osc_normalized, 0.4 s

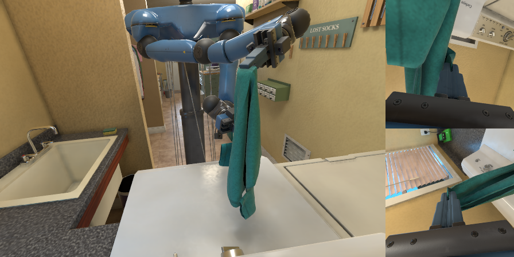R 669 79 1430, 46 -78 -42, -21 37 -91, 3. L 647 106 1217, 91 33 -26, -34 94 0, 3. Base. Camera 1113 -103 1478, -91 7 -40, 11 99 -7

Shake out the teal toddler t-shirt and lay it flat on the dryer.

[0.060, -0.110, -0.023, -0.023, -0.010, 0.064, 0.94, 0.058, -0.075, -0.005, 0.092, 0.015, -0.327, 1.00, 0.000, 0.000, 0.000]
